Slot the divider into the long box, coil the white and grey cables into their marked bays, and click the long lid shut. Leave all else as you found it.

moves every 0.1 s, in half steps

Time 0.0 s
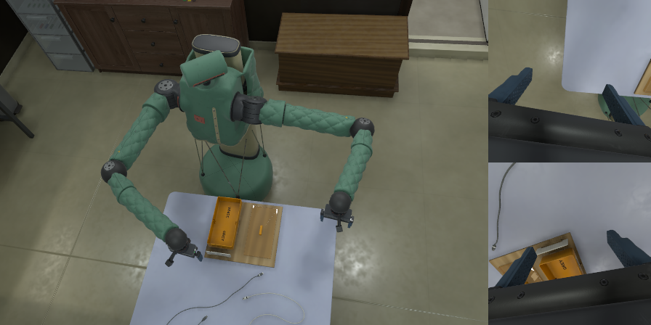C559 R387924386500600500405500530110e300882478 L553926419500600500405500530110e595906533

R498496504 L499496502
B500503503
B498510511
B497519521
B495528530
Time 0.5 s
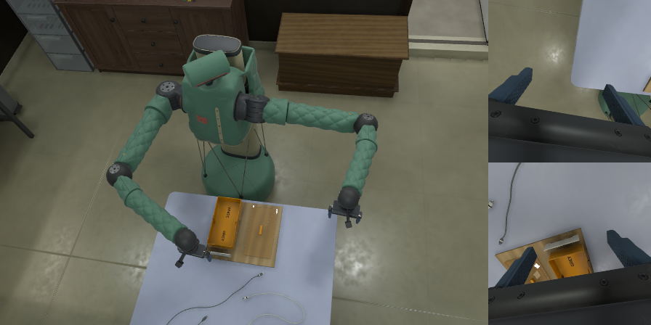C559 R402924384500600500403500526110e309882473 L566926424500600500403500526110e601906538

B493535538
R501498503 B492540543
B492542545
B492542545
L493492503 B493539543
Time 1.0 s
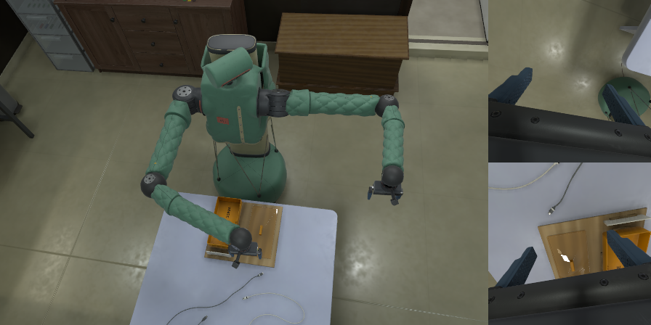C559 R458924384500600500401500511110e350882458 L613927449500600500401500510110e629906566

B494534538
B495526530
B497517519
B499507508
hold
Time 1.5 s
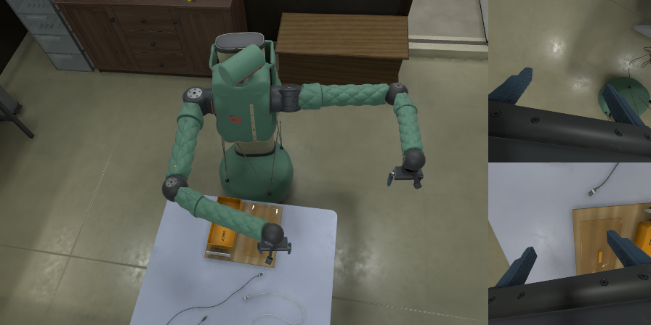C559 R483924386500600500400500503110e374882451 L634926463500600500400500503110e644906584

hold
hold
hold
hold
hold
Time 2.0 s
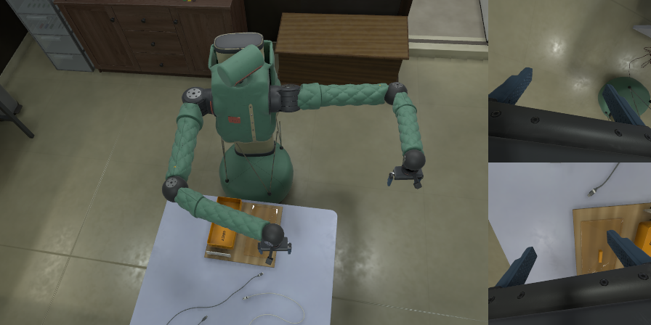C559 R484924386500600500400500503110e375882451 L634927464500600500400500503110e644906585

hold
E497500
E478500
L500498503 E449500
E421500
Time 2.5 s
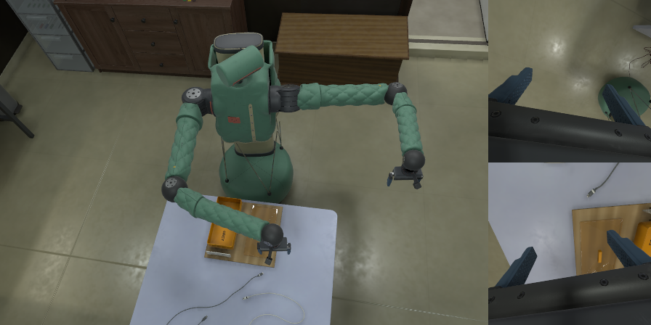C559 R483924386500600500400500503110e375882451 L634927463500600500400500503110e643906585

E408500
E417500
E446500
hold
hold
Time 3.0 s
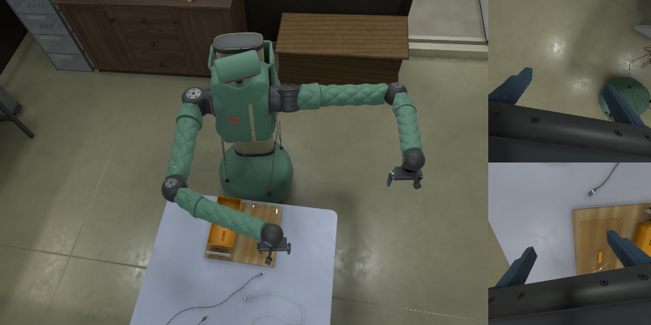C559 R483924386500600500400500503110e375882451 L634927463500600500400500503110e643906585

hold
hold
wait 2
R480502506500490500494
R458510511500476500482
R426520516500460498500
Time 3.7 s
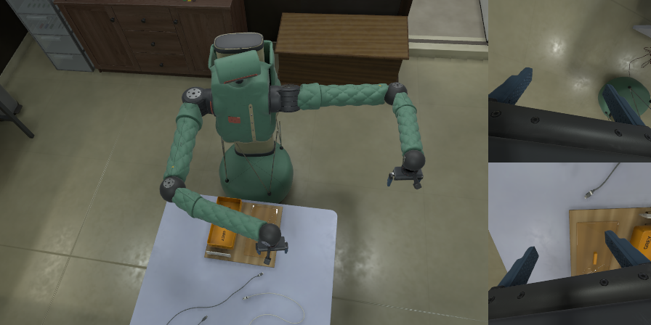C559 R479925387500600500400500495094e370883452 L634927463500600500400500503110e643906585

R407526521500448498484e422524510
R390530522500440500500
R385530525500434500485
R383532524500432500500
R383536524500432500486e404530531
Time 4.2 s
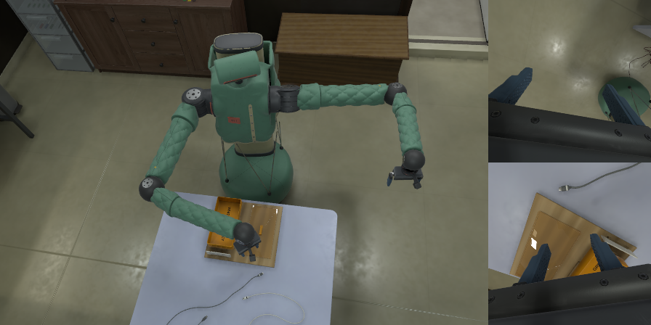C559 R452934393500600500418500443062e343890458 L634926463500600500400500503110e644907585

R383536524500432500500e407522536 Le500490490
R385534526500434500486e411524539
R383536526500434502500e414530542 Le501502488
R392530522500436500494e425522540
R411550518502448500500e440530535
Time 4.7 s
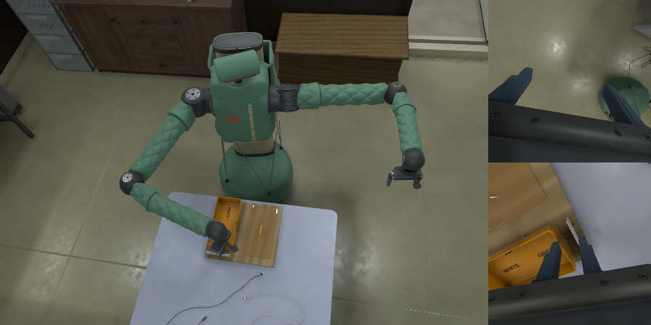C559 R422944399500600499464500407028e317896470 L634927464500600500400500503110e643906585

R437554514502462500500
R465558508500480502500
R487546503500492500500
R495526503
hold
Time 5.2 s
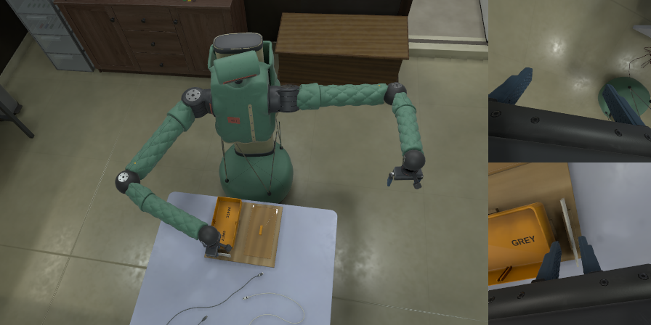C559 R413957400500600500482500402028e310902474 L634927463500600500400500503110e644907584

hold
R500496502
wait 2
R500496502
hold
R500494502
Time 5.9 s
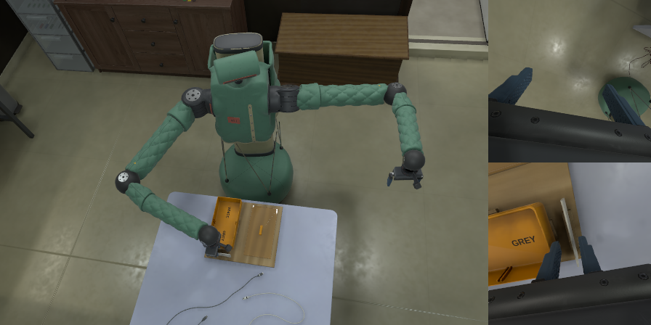C559 R413956400500600500482500402028e310902474 L634927463500600500400500503110e643907584

R500496502
hold
hold
R499514498
R499532496
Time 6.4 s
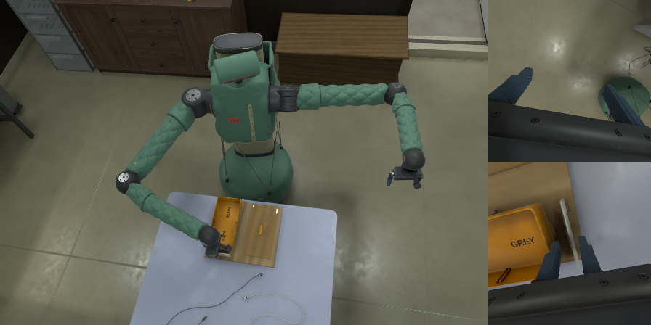C559 R414958400500600500482500402028e310902474 L634927463500600500400500503110e644907584

R500544498498500501500
R500540500498500501472
R500524502
hold
hold
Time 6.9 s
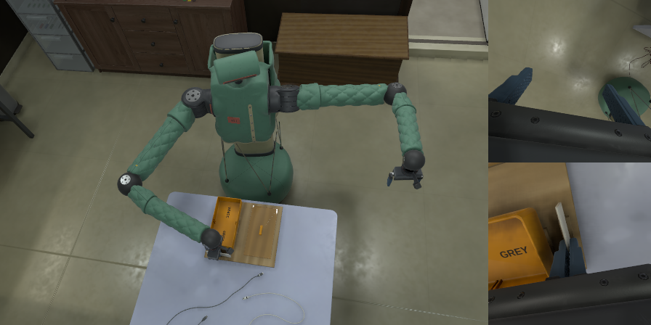C559 R414965400500600499482499402003e311907474 L634927463500600500400500503110e644907584

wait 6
R498496501
hold
hold
R498498501
hold
R498494501e505496497
R499476504e508486494
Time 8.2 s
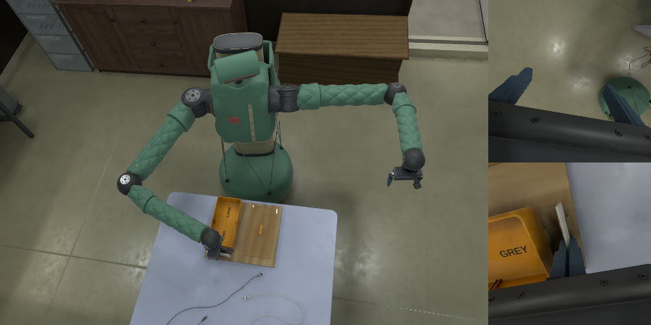C559 R414965399500600499482499402002e311906474 L634927463500600500400500503110e643907585

R499454504
R499430504
R499416506
R503430523
R506454546e495480503
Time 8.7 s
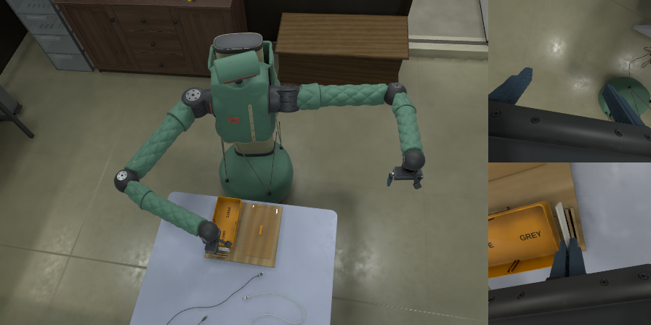C559 R414948403500600499482499402002e310899474 L634927463500600500400500503110e643907584

R511478576e483490510
R517490603e480500516
R522500618e480506514
R521500620
R518502609
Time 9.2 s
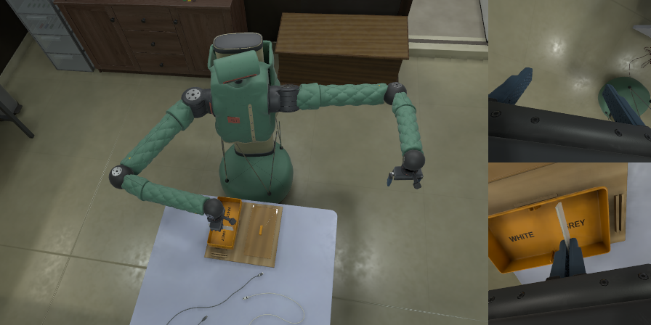C559 R419947430499600498482498402002e303897479 L634927464500600500400500503110e643907585

R514504588502500499500
R509518558
R503528530
R501520513
hold
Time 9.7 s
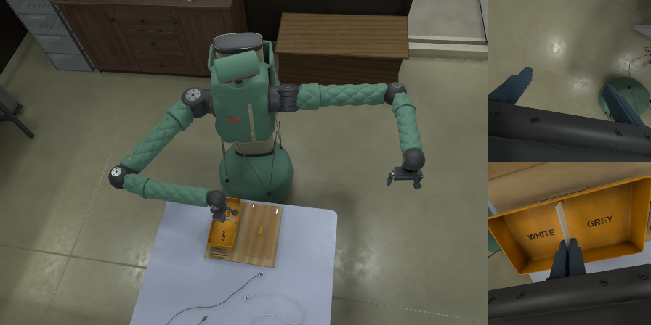C559 R421952440500600500482500402002e301901481 L634927463500600500400500503110e644907584

hold
hold
R498500500
R498504500
R498508500
R498508500
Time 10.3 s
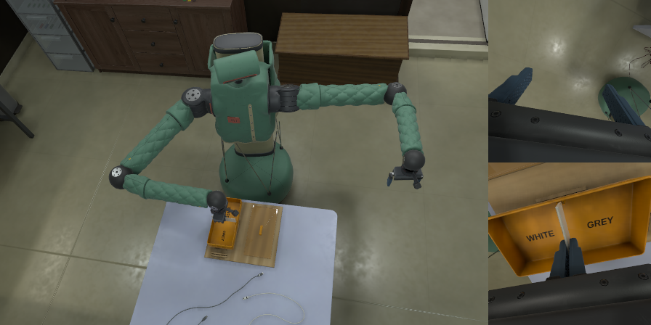C559 R421953440500600500482500402002e301901481 L634927463500600500400500503110e644907584

R500508500
R500508502
R499508504e503502497
R498508501
R498508501
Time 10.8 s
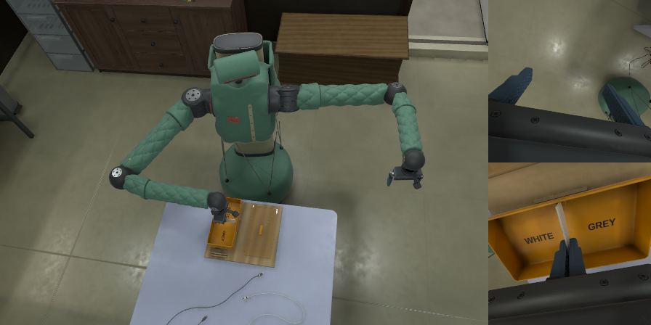C559 R421956440500600500482500402002e301902481 L634927463500600500400500503110e644907584

R498510501
R498508501
R498508501
R500508502
R500510502
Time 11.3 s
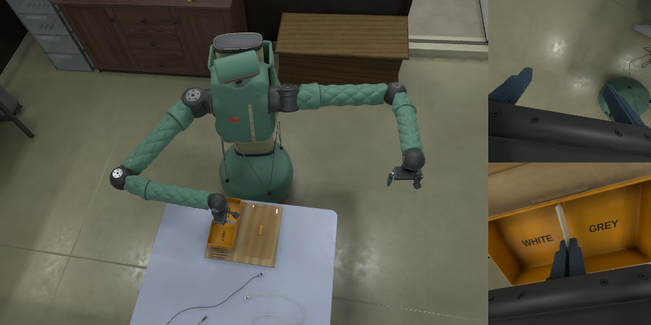C559 R421959440500600500482500402002e301903481 L634927463500600500400500503110e644907584

R500510502
R498510501
R498508501
R498508501
R500508502
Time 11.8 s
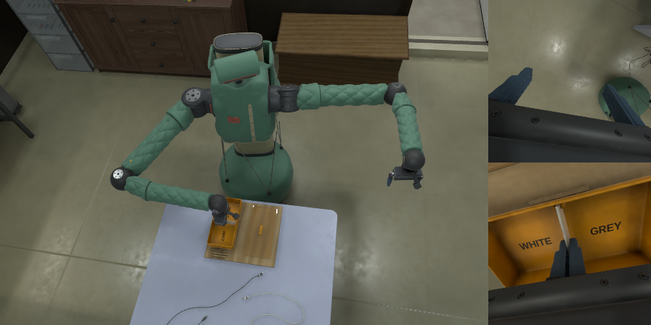C559 R421962440500600500482500402002e301905481 L634927463500600500400500503110e644907584

R500510502
R500510502
R498508501
R498508501
R498508501
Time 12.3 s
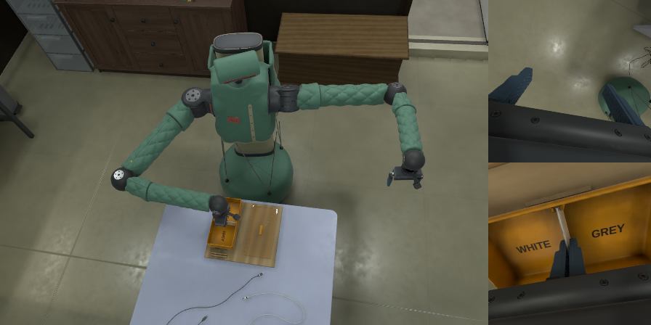C559 R421965440500600500482500402002e302907481 L634927463500600500400500503110e644907584

R500508502
R498498501
R500498502
hold
hold
hold
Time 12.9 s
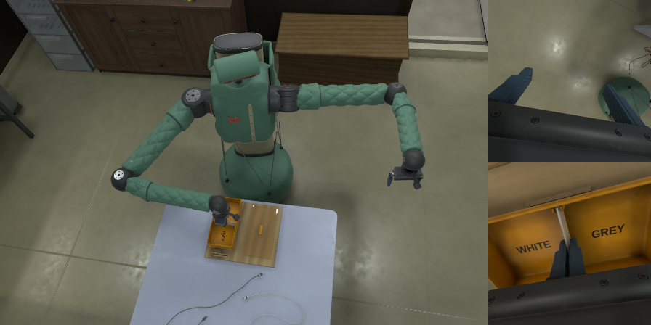C559 R421965440500600500482500402002e302907481 L634927463500600500400500503110e643907584

hold
R500498502500498500520
R500494502502498499500
R500476502
R500454500500502500500
R501436494500506500500
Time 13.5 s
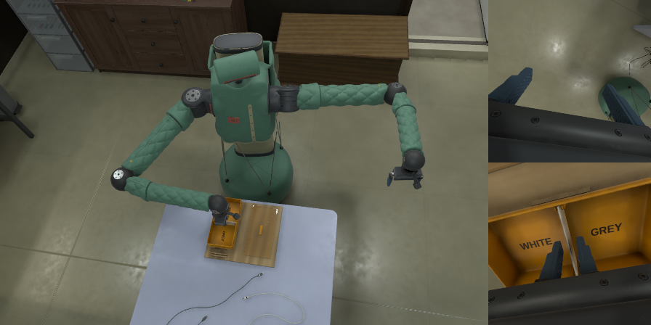C559 R421960440500600501482501402022e302905480 L634927463500600500400500503110e644907584

R504430484500516500500
R509452461500536500500
R517476434500560500500e538486470
R524494407500582500500
R529496392500596502503
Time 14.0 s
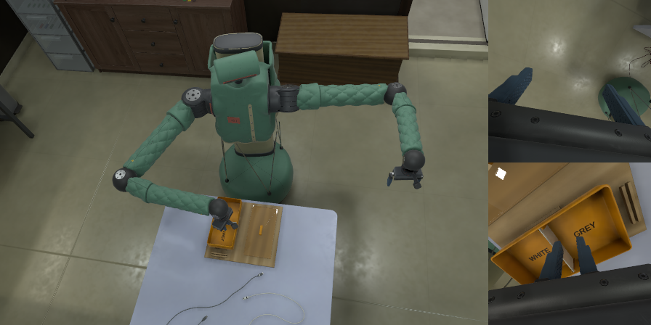C559 R425950426500600501445501417022e309900475 L634927463500600500400500503110e644907584

R531500384500606502500
R531498386498604500500e579500453
R531498384498606500500e580498455 Le500492490
R531498386498604500500e584498456
R531502386498604501500
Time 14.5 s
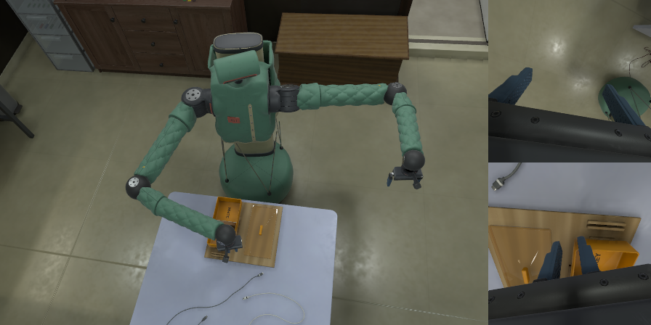C559 R434951396500600501400500497025e327900464 L634927463500600500400500503110e643907584

R532498380498608501503
R532500382498606501500
R529500384498604500500e612504462
R530504390498598500500e619498464
R529516396498590501500
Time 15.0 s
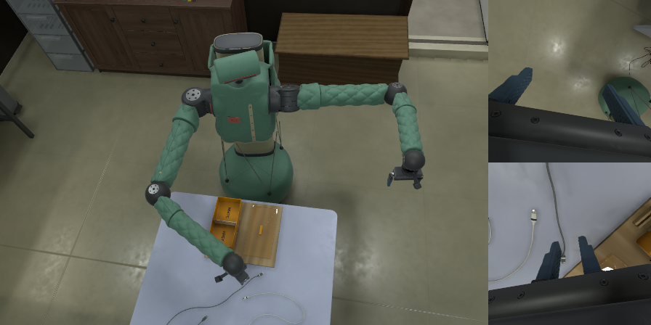C559 R442951365500600502440499580028e353899454 L634927463500600500400500503110e643907585

R524546413498566501500
R518566432496540501500
R508572457496518499500
R504554476
R500528490498500500500
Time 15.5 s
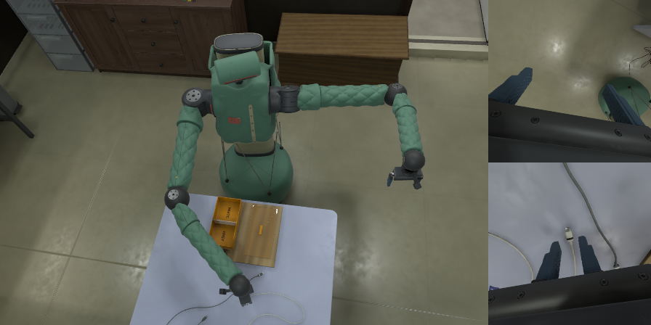C559 R447966348501600501471499596028e372907451 L634927463500600500400500503110e643907584

R500508498
hold
hold
hold
hold
R497498503
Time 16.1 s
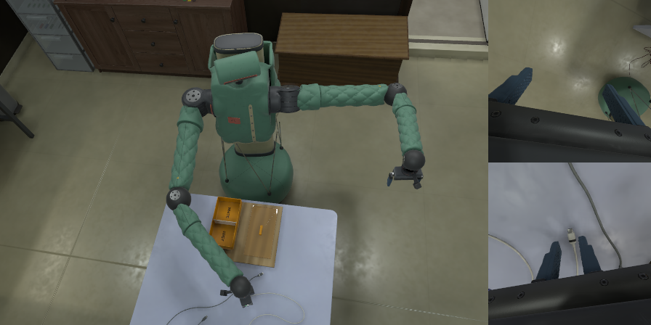C559 R447968348500600500470500595028e373907451 L634927463500600500400500503110e644907585

R495498503
hold
hold
hold
R497506505500502500493
R494516509e517510498
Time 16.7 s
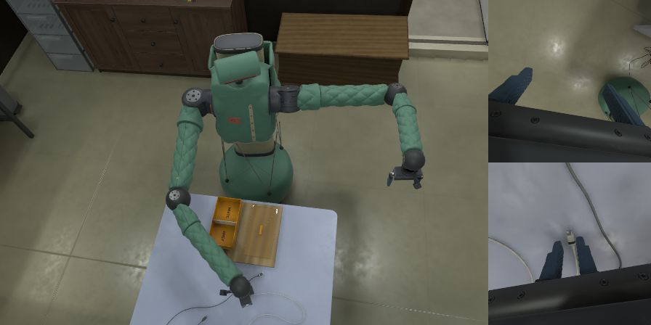C559 R447969348500600500471500596021e372908451 L634927463500600500400500503110e644907584

R494522507500502500500
R497520505500502500479
R499512504
hold
R499506504
hold
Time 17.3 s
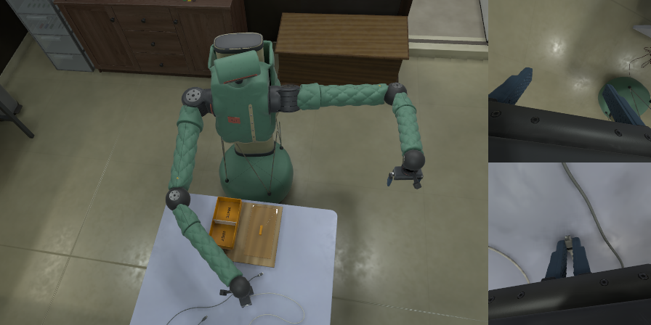C559 R446972348500600500472500596011e372909451 L634927463500600500400500503110e643907584

hold
R499494504
R499478504
R499450504
R499428504
R500412502498496501500e522458495
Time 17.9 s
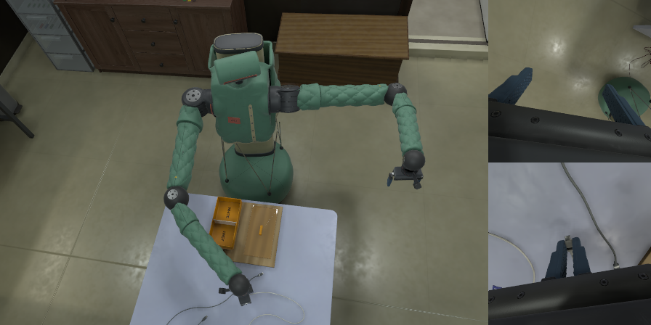C559 R446962349500600500472500596011e371905451 L634927463500600500400500503110e643907585

R497410503500490502500e524454495
R497404505499482504500e521454499
R496400509499474506500e518452500
R494388515496466507500e510440502
R492376525494460509500
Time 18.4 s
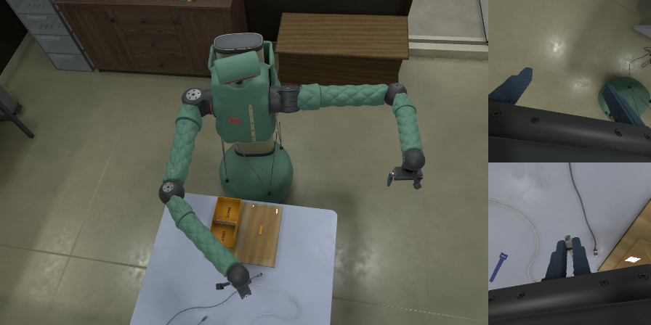C559 R446936351495600497451500587011e369890451 L634927463500600500400500503110e643907585

R492362533493454511500
R491354539491448512500
R492350543489444512500e485424513
R489342547487442511500e477414519
R492336550486440509500e476416523
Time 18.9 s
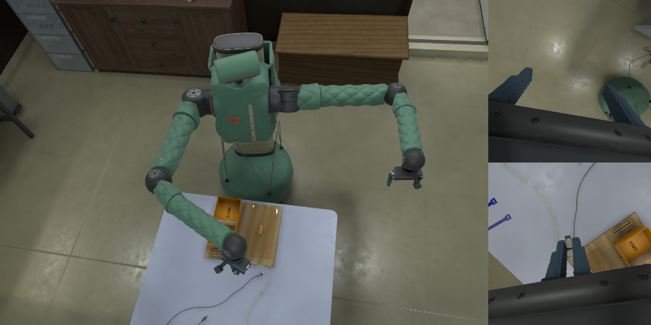C559 R444896361489598482415500553011e360869456 L634927463500600500400500503110e643907585

R492336550484440508500e476424525
R492338550484444507500e477428528
R492334552482444506500
R494336552481446504500
R494338550479450501500e481444528
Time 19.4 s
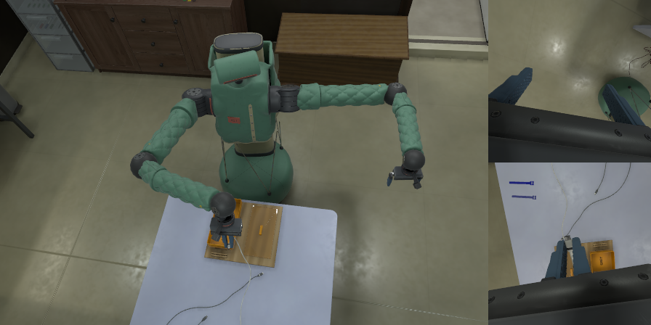C559 R443854374498593463400500504011e349850465 L634927463500600500400500503110e643907585

R495334548478452499500e483444531
R495336548478456497500e489446528
R495336546479460495500e496450528
R494336542477466495500e502450525
R494342536475474492500e509454523
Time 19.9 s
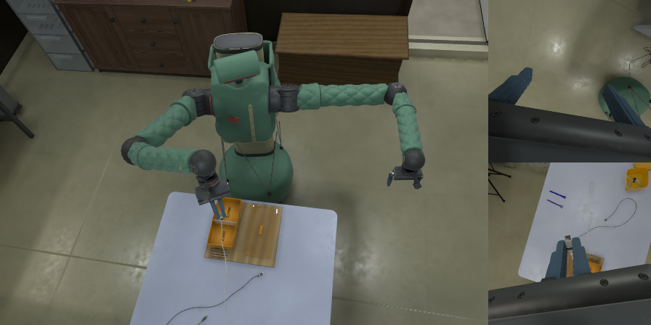C559 R442811385518583447405500468011e343834474 L634927463500600500400500503110e643907584

R495344532476480490500e515454522
R493346529474482490500e515456522
R494336527468484486500e517454523
R490336524467486484500e517458523
R490336524465486482500e520462521
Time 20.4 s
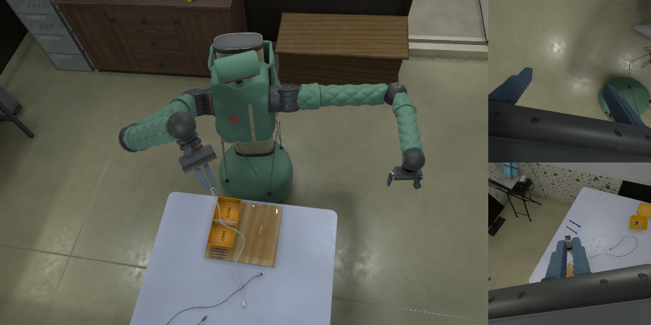C559 R441769392535564432411500454011e345821482 L634927463500600500400500503110e643907584

R490336524463488481500e522464520
R493344523466488480500e525468516
R494350525468488480500e527470515
R494358527468488480500e528472513
R491366531470490481500e526476512
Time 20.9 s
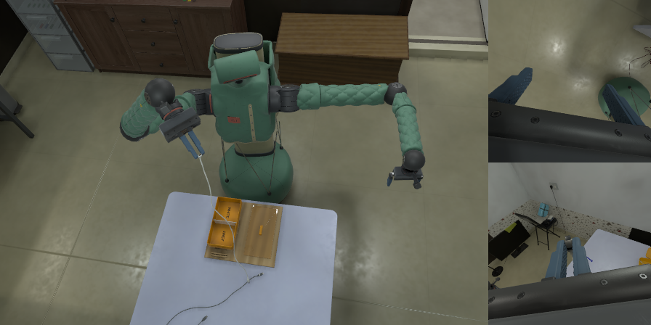C559 R439730398552535422417500444011e349812488 L634927463500600500400500503110e643907584

R490378535474490481500e526478510
R493394539477488482500e525482508
R495404546481486485500e524482510
R495410558484486488500
R494410570486486489500
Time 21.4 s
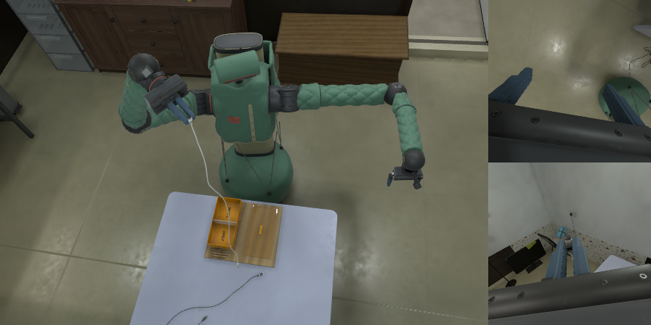C559 R438704410564514425424499435011e352805493 L634927463500600500400500503110e644907584

R494412579489484487500
R495416583490482489500
R496424579492484492500
R496430577492486492500e519474523
R494440570494490492500
